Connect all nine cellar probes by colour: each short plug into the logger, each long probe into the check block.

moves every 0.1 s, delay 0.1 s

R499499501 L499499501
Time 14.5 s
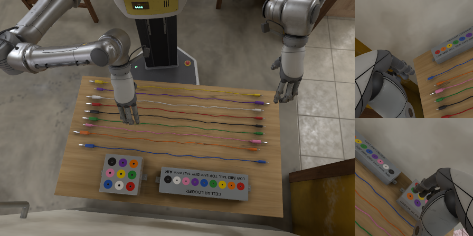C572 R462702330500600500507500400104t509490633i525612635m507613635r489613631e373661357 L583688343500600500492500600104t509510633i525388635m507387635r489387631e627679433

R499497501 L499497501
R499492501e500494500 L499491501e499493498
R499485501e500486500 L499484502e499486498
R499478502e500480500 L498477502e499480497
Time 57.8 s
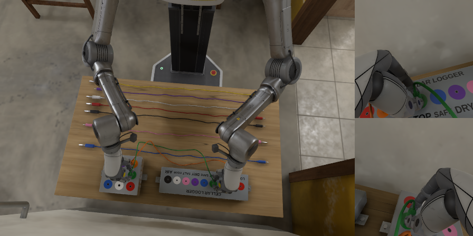C572 R455740274532594490473499404000t517540633i517564635m507547571r489544562e422711387 L536746265467594497493501600000t517460633i518439635m507452571r489455562e600706366

R499514502t505537480m500501497 L501513502t505464481m500499497r500499499
Rt505536481r500502499 Lt504464481r500499499
Rt505536481 Lt504464481
R499513502t505536481 L500512501t504464481
R499507501t505536481 L500506500t504464481
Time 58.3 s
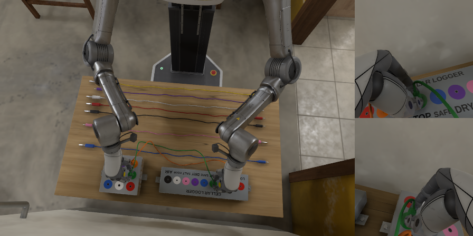C572 R455740274532594489473498404000t517541633i517564635m507548568r489547560e422711387 L537746265467594497493501600000t517459633i518438636m507451568r489454560e600707366

R500501500t505536481 L500500500t504464481
R500498499t505536480 L500498500t504464481
R500496500t505537480 L500496500t505463481
R500496501t505537480 L500495500t505463481i508539477
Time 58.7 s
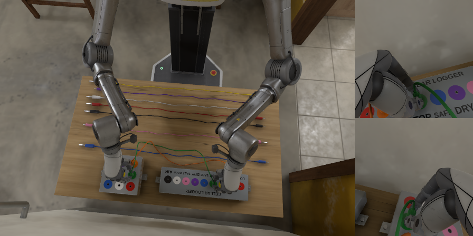C572 R455740274531595491473500404000t517540633i517564635m507548568r489547560e422711387 L536746265467595498493500600000t517460633i518439636m507451568r489454560e600706365

Rt505538480 Lt505463481
Rt505538480 Lt505463480
Rt505538480 Lt505463480
Rt504530486i506471486 Lt503471487i506531485
R500499501t501511497i502490497 L500498501t501490497i502511496
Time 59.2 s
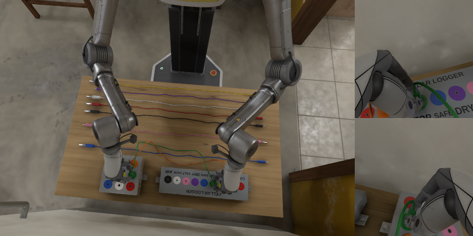C572 R455740274531595491473500404000t517540633i517564635m507548568r489547560e422711387 L536745264468595498493499600000t517461633i517439636m507451568r489454560e601706365

R500501501t500499500i500501500 L500500501t500501500i500499500
L500501501
R500499501i500501500 L500499501i500499500
R499490501t500500499 L501490501t500500499
R498480502t500498500i500502500 L502480501t500502499i500498499
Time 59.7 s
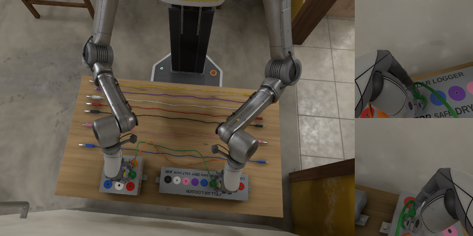C572 R455740273532594491473500404004t516537634i517566635m507548568r489547560e422711387 L536745264468595498493500600003t516463634i517437636m507451568r489454560e600706365

R496471504 L505472503t499506500i499494499m500501503r500501503
R493468507500500501500t499498500i499502500m500500502r500499502 L508469506500500499500m500500505r500501506
R487467515501499505500t499497500r500498505 L513468512500500495500m500501508r500501507e516486495
R482470524502498510500m500499507r500497507 L518468519500501490500t500501501r500501506
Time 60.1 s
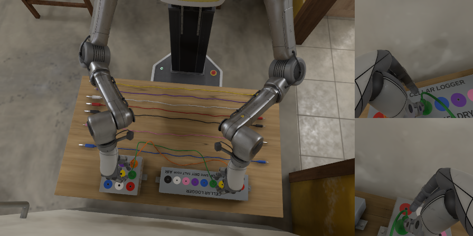C572 R453730275531595491473500404007t516535634i517568635m507548568r489546561e419709385 L538735265468595498493500600010t516468633i517432635m507452571r489455563e604703364

R480479534503498514500m500499504r500498507e475492508 L522475529500502486500m500499504r500501505
R480489542503498516500t500499501m500499508r500499505 L524483537501503484500m500500502r500501503
R481497547503498516500r500500503 L524493542501503484500m500500502r500501502
R483503548504497516500m500500505r500500502 L523499544501502484500m500500502
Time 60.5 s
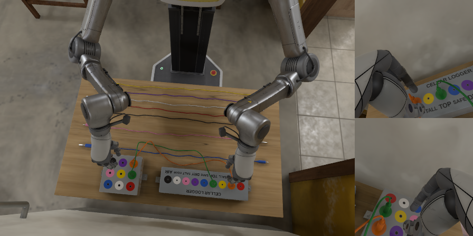C572 R444721288514599494475498403009t516533634i516569635m507547574r489543569e409706390 L548725276485599497495502600012t515469634i517430635m507452577r489456570e614699365

R484508548504498516500 L521504545501502483500m500500502
R484510547504498516500m500501502 L521506546501502483500m500500502
R484512548504498516500 L520508546501502483500e518498514
R485513548504498516500 L519509546501502483500
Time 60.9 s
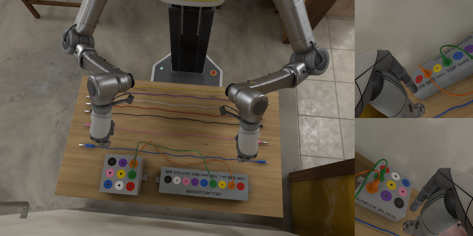C572 R437723307491600498479496402009t516532635i516569635m507547579r489543571e401708401 L558726294508600497499504600011t515469634i517430635m507453579r489457571e623699372

R486514548504498517500e483499525 L520511546501502483500
R486515548504498517500e483498525 L520511545501502483500
R485515547504498516500 L520512545502502483500
R485515547505498516500 L519512545502502483500
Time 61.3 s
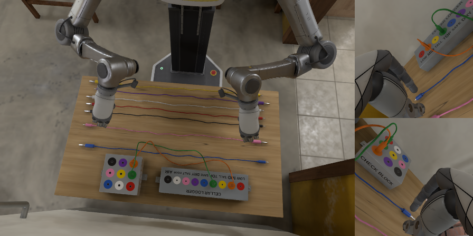C572 R430728327468595502482496402009t516532635i516569635m507547580r489543571e394708413 L568729312532595495502504600011t515469634i517430635m507453580r489457571e630699379

R485515548504498516500 L520512545501502483500
R485515548504498516500 L521513545501502483500e510501515
R484515547504498516500 L521514545501502483500e510501515
R484515545504498516500 L520515543501502484500e502519531
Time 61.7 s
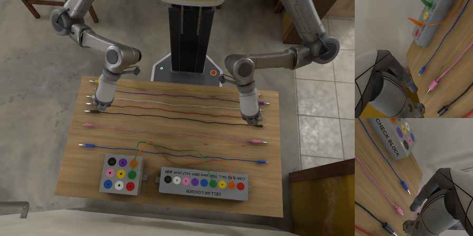C572 R423734347447585505486497401009t516532635i516569635m507547580r489543571e388708426 L577734331553585494506503600011t515469634i517430635m507453580r489457571e635700387

R485517542503498515500 L519516540501502485500e494534548
R487517538503499514500 L518517536501501486500e493532550
R489518532503499511500 L515519530500501488500e495523544
R491519525502499508500 L512521524500501491500e495518540
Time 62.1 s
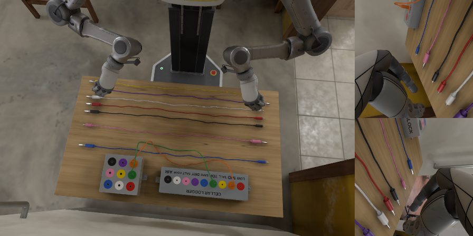C572 R416740365430571506489499401009t516533635i516569635m507547580r489543571e384706438 L586739347569572493510501600011t515469634i517430635m507453580r489457571e636710403

R493520517501500504500 L508521516500500495500e494515534
R496518510 L505518509500500498500e494511527
R498511504 L502511504e496507516
R500504501 L501504502
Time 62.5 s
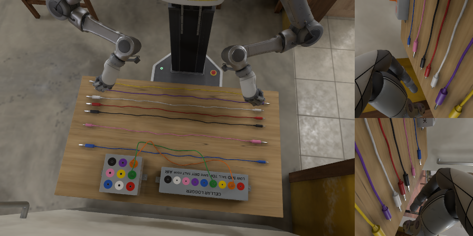C572 R413748373425566507490500400009t516532635i516569635m507547580r489543571e383705444 L590747354575566492510500599011t515469634i517430635m507453580r489457571e634716418

hold
hold
hold
hold
R501509501500500505500t500502500 L500510501500500495500t500499500i500499500e492507505
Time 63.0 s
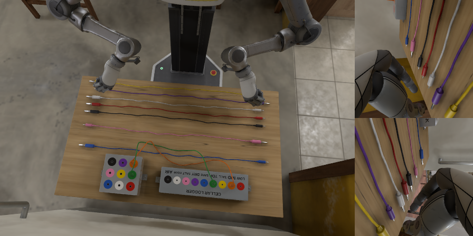C572 R413749373425566507490500400009t516532635i516569635m507547580r489543571e383706445 L591749354575566492510500599011t515469634i517430635m507453580r489457571e634717420

R501520500501500510500t501507499i501495499m500500499r500500499 L499520501499501491500t501493498i501505499e484514511
R501523499501500508500t500501500i500499500m500499500r500500501 L499523502499501492500t500499500i499500500e483515516
R501520500500500504500i500499500 L499520502499500496500t500498500i500501500e485512517
R501514501m500500501r500500501 L500515501500500498500t501491498i501508498m500500498r500500498e489508514
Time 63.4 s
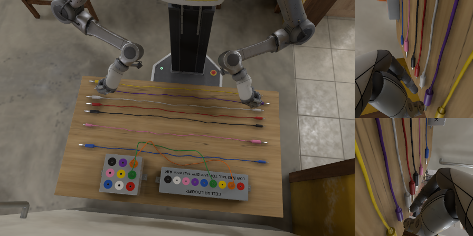C572 R413755372419558508490500401004t516537634i517566635m507547580r489543571e386709443 L591755354581559491511500599006t516465633i517432635m507453580r489457571e629721424

R500510502t500499500 L500510501t500501500i500499500m500500501r500500501e493505511
L501505501i499498501r500500501e497503506
Lt499506501
Lt499503501i499498501
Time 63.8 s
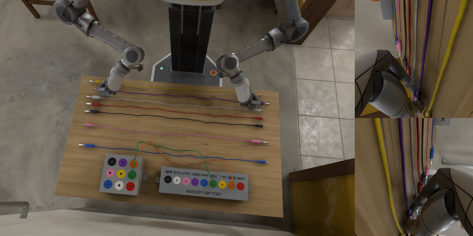C572 R413760372418557508490500401007t516534634i517567635m507547581r489543572e388710443 L591760354582557491511500599006t516465634i517432635m507453580r489457571e626724428

hold
hold
Ri500500501 Lt500499500e498501503
Rt500502500 Lt501497500i500500501
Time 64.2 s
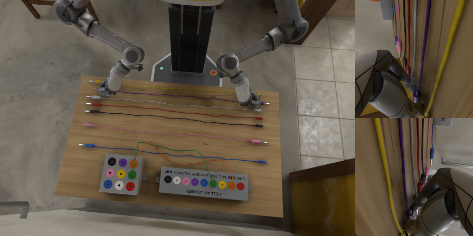C572 R413760372418557508490500400007t516534634i517567635m507547581r489543572e388711443 L591760354582557491511500599009t515468635i516432635m507453581r489457571e626724428

Rt501505500i500496500 Lt501494500i500504500e497502505
Ri501494500 Lt501494500i501505500
R500501500t501506500i501493500 Lt501494500i501507500
Rt501507499i501492499 Lt501493500i501507500
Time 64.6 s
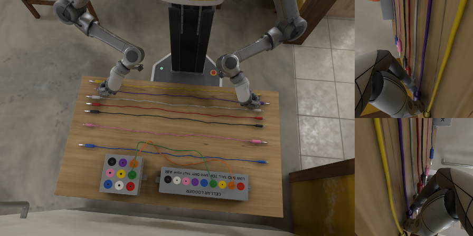C572 R413760372418557508490500400005t516535635i517565636m507547581r489543572e388711443 L591759354582557491511500599005t516464635i517434636m507453581r489457571e625724430

Rt501507499i501491499 Lt501495498i501505498
Rt501507498i501492498m500500499r500500499 Lt501490496i502509496m500500498r500500498
Rt501512496i502488495m500500497r500500497 Lt502485494i503514494m500500496r500500497
Rt502518494i503484493m500500496 Lt502484495i503516495r500500497
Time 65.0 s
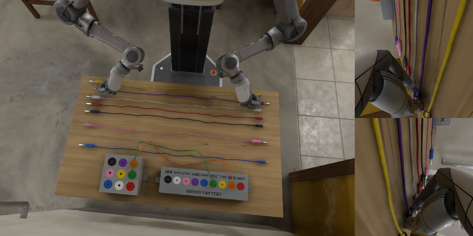C572 R413760372418557508490500400001t516537635i517561637m507547580r489543572e388711443 L591759354582557491511500599003t516463635i517436636m507453580r489457571e625724430

Rt502519494r500500497 Lt501485496m500500497r500500497
R500501502t502518494i503482493m500500497r500500497 L499500501t501486496m500500497r500500497
R503496501t502517495m500500497r500500497 L498494500t501486495m500500497r500500497e495503505
R507489500t502517495m500500497r500500497e504504501 L497487499500500501500t501486495i502516494m500500497r500500497e491506509
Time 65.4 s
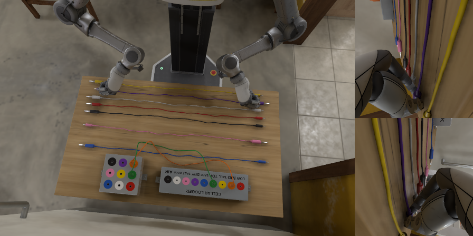C572 R413759372418557508490500400000t517539635i517561636m507547576r489543568e388711443 L591759354582557491511500599001t516462635i517436636m507452576r489457567e625724430

R511480496499500496500t502515496i503484495m500500497r500501497e510510508 L499479495500499505500t501487496i502513495m500500497r500499497e494503505
R515474494499501491500t501510497i502489497m500500497r500501497e514514512 L502476491500499509500t501492498i501509497m500500497r500499497e501500497
R517471490498501487500t501509497i502490497m500500497r500501497e512511505 L506475487500498513500t501493498i501507498m500500497e506496494
R519471488497501484500t501510497i501488496m500500497r500501498e508507496 L509477484500498517500t501491497i501508497m500500497r500499499
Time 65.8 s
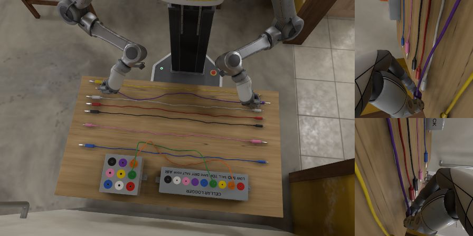C572 R417753370423563508489500401000t516539635i518561637m507547572r489544564e391714445 L590752352578563492510500600002t516463635i517437636m507452572r489456563e623726432

R520472485496502483500t501509497i501490496m500501498r500501499e507505490 L511479482500497519500t501489497i501510497m500499498r500499499
R520473485496502482500t501510497i501490497r500501500 L512480482499497519500t501491497i501509497m500499498r500499499
R521475484496501482500t501510497 L513481482499497518500t501493498i501507498r500499499
R522476484497501482500t501510497m500500501 L514482483499498518500m499500500r500499500
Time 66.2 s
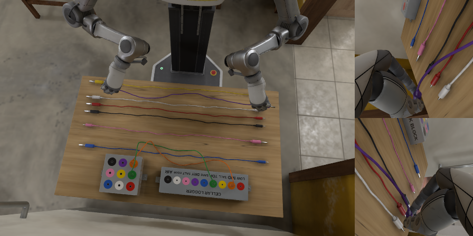C572 R426742364441580506487498401001t516538635i517561636m507548569r489545562e395717442 L593744344559581495506502600003t516462634i517436636m507451569r489455561e626723430

R522477483497502482500 L514483482500498518500t501493498m500501501r500500501
R521478483496502482500 L515484481500497519500t501492498i502508497
R522480483496502482500 L516485481499497519500t501492498
R523481483496501482500 L516485482499497518500t501490497i501510497
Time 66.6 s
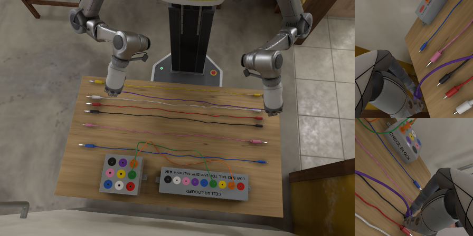C572 R436733356464593503484497401001t516538635i517561637m507548570r489546562e401721436 L598738336535594498501502600003t516463634i517436636m507452569r489454562e630721428

R523482483496501482500e516507482 L516486482499498518500t501488497i501511497m500500499r500500499
R523483482496501482500e516507483 L516486481499498519500t501490497i501509497r500499499
R523484482496502482500e519507484 L516487481500497519500t501489497i502511497m500499499
R524485483497502482500 L516488482500497518500t501491497i501510497r500499499
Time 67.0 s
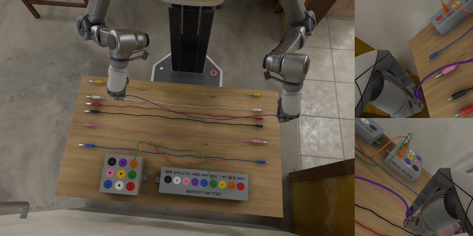C572 R447726348490599498481496402001t516538635i517561637m507548570r489546562e408724429 L604733328508600499497502600002t516462634i517436636m507452569r489454561e633719426

R524486484497502482500e517505488 L514489485499498516500t501493498i501507498
R525488484496501482500e514504490 L511491488499498513500t501493498m499500501r500501501
R525489484496501482500t501510497i502489496e516506493 L506495494t501491498i501509497
R525490484496502481500t501512497i502487496m500500499e521508495 L501497498499499502500t501493498i501508498
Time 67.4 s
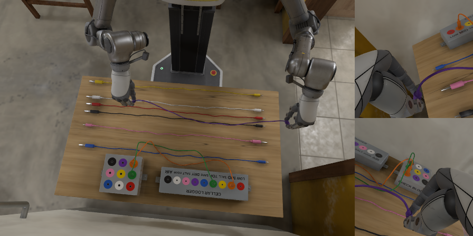C572 R459720340515599494478497403001t516538635i517561637m507548570r489546562e415727423 L609729320485599499493500600003t516463634i517436636m507451568r489453561e634717424

R526492484496502481500t501510497i502489496r500500499 Lt501492498
R527493485496502482500t501512496i502488496m500500498 L499499502500500500500t501492498m500501501
R527494485496502482500t501514496i502487495r500501499
R529495484496502483500t502515495i503485495
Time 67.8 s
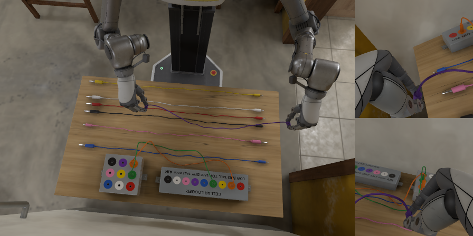C572 R471717332541590488475499403001t516538635i517561636m507548569r489546561e425730421 L609728320483598498493500600003t516463635i517436636m507452569r489454562e634717423

R535495481498501489500t502517495i503484494
R541494477499500495500t502518494i503483493m500500499e519496471
R544495473t502515495i502484494r500500499e512490463
R542496472t502516495i502483494e510487462
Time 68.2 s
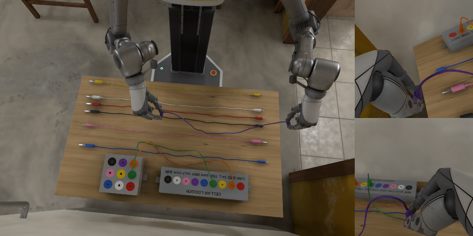C572 R487714324555582485473500404000t516538635i518561636m507548568r489547561e436731415 L609728320483599499493500600002t516463635i517436636m507452570r489454562e634717423

R540495470t502517495e506482459 L499499501
R538496467t502517495e503478457
R533496462t502517494e499474455
R528496458t502517494e506474458
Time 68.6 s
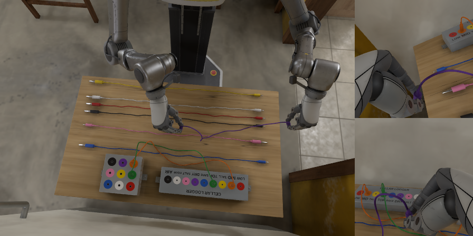C572 R504713310555582485473500404000t516538635i517561636m507548568r489547560e438724398 L609728320483599499493500600002t516463635i517436636m507452570r489454562e634717423

R521496454t502517494i503482493e505472460
R516497452t502517494e504470462
R509500450t502517494e507472467
R505505450t502517494e511475472
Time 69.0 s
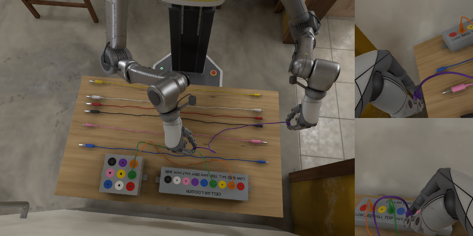C572 R515712290555582485474501404000t516538635i517561636m507548568r489547560e440712381 L609728320483599499493500600002t516463635i517436636m507452570r489454562e634717423

R503515455t502517495e504476476
R500525462t502517495e504482483
R497532474t502517495i503483494e507494494
R498535486t502518494e509503502
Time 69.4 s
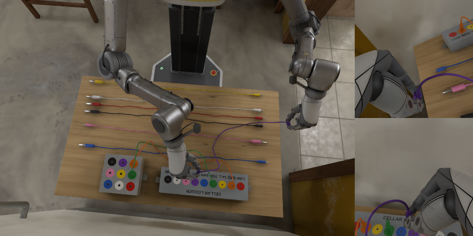C572 R517718271555582485474501404000t516538635i517560636m507548568r489547560e442703371 L609728320483599499493500600002t516463635i517436636m507452570r489454562e634717423

R498534495t502518494
R497530499t502517494
R497524501t502515495i503484494
R498518501t501510497i502489496
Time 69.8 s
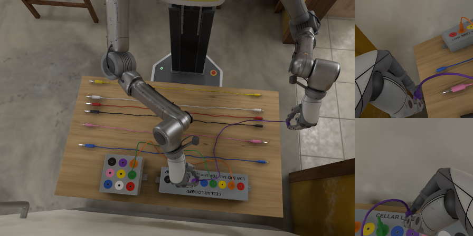C572 R517732267555582485473500404000t516538635i517561637m507548568r489547560e446705372 L609728320483599499493500600002t516463635i517436636m507452570r489454562e634717424

R498510501t501509498i501490497m500500501r500500501
Rt501510497m500500502r500499502
hold
hold
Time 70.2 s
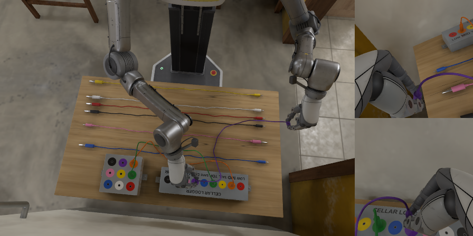C572 R516737266555582485473500404001t516538635i517561637m507548569r489546561e447706374 L609728320483598499493500600002t516463635i517436636m507452570r489454562e634717424

R499499501
R499500501t501511497i502488496m500500501r500500501
R498503501t502516495i503483494
R496507501t502517494i503482493m500500499r500501499
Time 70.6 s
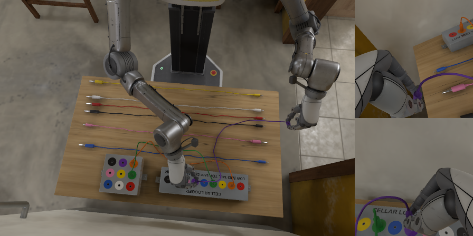C572 R516738266555582484473500404001t516538635i517561637m507548570r489546562e447707374 L609728320483598499493500600002t516463635i517436636m507452570r489454562e634717424

R496508501t502517494
R498507501t502517494m500500498
R499506501t502518495r500500499
R499505501t502518495
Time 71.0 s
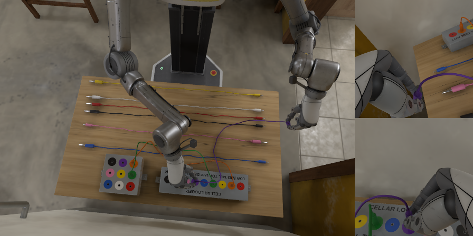C572 R515741266555582485473500404000t516538635i517560636m507548569r489547561e447707374 L609728320483599499493500600002t516463635i517436636m507452570r489454562e634717424

R499504501t502518494
R499503502
R499501502
R499499501t503520493i504479492
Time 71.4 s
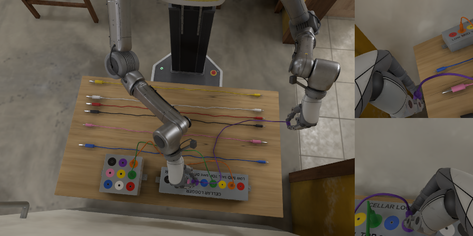C572 R515743266555582484473500404000t516539635i517561636m507548568r489546560e447708375 L609728320483598499493500600002t516463635i517436636m507452570r489454562e634717424

Rt503523491i505476490
R500498501t502517494i502482493m500500499
Rt502517494
Rt502517495
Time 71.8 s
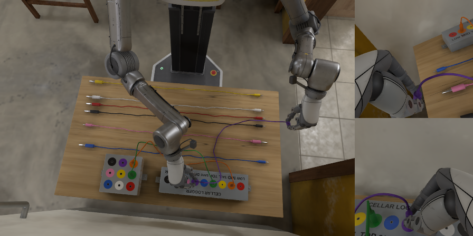C572 R515743266555582485473500404000t517539635i517561636m507548568r489546560e447708375 L609728320483598499493500600002t516463635i517436636m507452570r489454562e634717423

Rt502517494
hold
R498498502
hold
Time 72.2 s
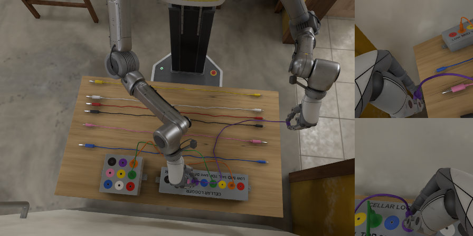C572 R516743266555582484473500404000t516538635i517561636m507548567r489546560e448708375 L609728320483598499493500600002t516463635i517436636m507452570r489454562e634717424

hold
Rt502519494i503481493
Rt503522492i504478491 Lt500493498i501508497m500500501r500500501
Rt503525490i504475489
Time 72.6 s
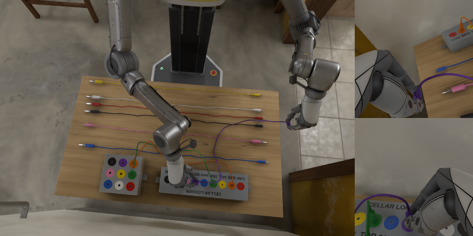C572 R515743266555582484473500404000t516538635i517561636m507548567r489546560e447708375 L609728320483598499493500600002t516463635i517436636m507452570r489454562e634717424

R499500502t503523491i504477490
R498502502t502517494i501482493
R498504501t503516495
R499506501t503518494i501481492
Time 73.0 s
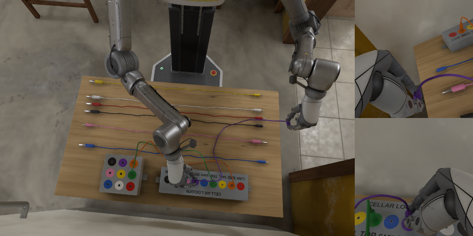C572 R515743267555582484473500404000t517539635i518561636m507548567r489546560e447708375 L609728320483599499493500600002t516463635i517436636m507453570r489454563e634717424

R500506502t503522492i503478491
R499505502t504525491i504476490
Rt504528489i500472487
Rt505529488i496469484
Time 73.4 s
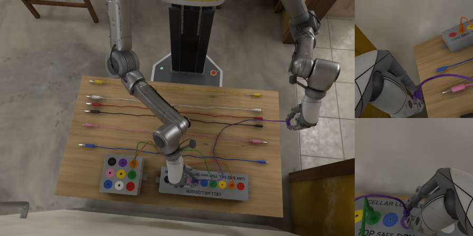C572 R515745267555582484473500404000t517540634i524561637m507548567r489546560e448709376 L609728320483598499493500600002t516463635i517436636m507453570r489454563e634717423

Rt506531486i503465482
Rt505527489i504470486
R499500502t502512496i502488496
R499499502t500501500i501501500
